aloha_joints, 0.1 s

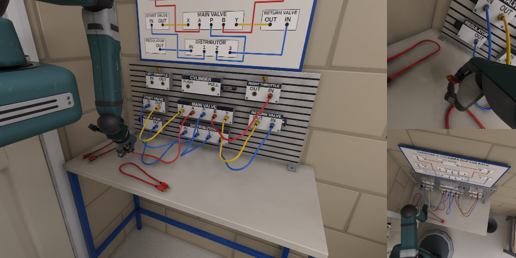R joints -23 76 111 -46 25, 469 202 19, -3 26 -97, 100 6 -2, 0, tips 17 41 107, 19 50 108, 6 46 62. Torso joints 787. Camera -59 -391 466, 81 43 -39, 47 -88 2
[-0.397, 1.333, 1.941, -0.805, 0.431, 0.00, 0.017, 0.041, 0.107, 0.019, 0.050, 0.108, 0.006, 0.046, 0.062, 0.787]

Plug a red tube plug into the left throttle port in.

[-0.394, 1.378, 1.903, -0.824, 0.396, 0.00, 0.021, 0.061, 0.092, 0.024, 0.031, 0.093, 0.006, 0.045, 0.062, 0.787]
